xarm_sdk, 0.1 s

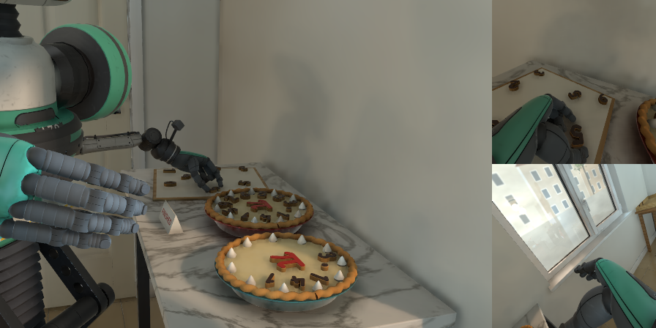R 420 -284 327, 35 85 -39, 93 -35 7, 96, tips 15 -12 123, 21 106 124, 4 106 125, -13 107 122, -28 104 102. L 135 611 25, 68 -17 -72, -24 -97 0, 29, tips 15 -16 124, 15 -77 126, 6 -44 74, -10 -40 66, -21 -39 60. Base. Camera 704 -654 473, -34 90 -27, 93 36 3
right.set_servo_cartesian([419.7, -284.4, 326.8, 169.7, -66.8, 78.7])
right.set_gripper_position(850)
right.move_thumb(14.9, -12.0, 123.1)
right.move_index(21.1, 105.6, 124.2)
right.move_middle(3.9, 106.3, 125.3)
right.move_ring(-12.5, 106.7, 121.6)
right.move_little(-28.1, 104.4, 102.2)
left.set_servo_cartesian([135.4, 611.1, 25.3, 179.7, -44.3, -13.8])
left.set_gripper_position(260)
left.move_thumb(15.4, -16.0, 124.1)
left.move_index(15.3, -77.0, 125.7)
left.move_middle(6.4, -43.7, 74.3)
left.move_ring(-9.8, -40.1, 66.0)
left.move_little(-21.5, -39.0, 59.7)
base.move(0.0, 0.0, 0.0)

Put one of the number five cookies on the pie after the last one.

right.set_servo_cartesian([419.8, -284.3, 326.8, 169.7, -66.8, 78.6])
left.set_servo_cartesian([135.6, 611.1, 22.0, 179.6, -44.3, -13.8])
left.set_gripper_position(261)
left.move_thumb(15.4, -15.8, 124.1)
left.move_index(15.3, -77.2, 125.7)
left.move_ring(-9.9, -40.0, 66.0)
left.move_little(-20.8, -39.0, 59.4)
base.move(0.0, -0.1, 0.0)
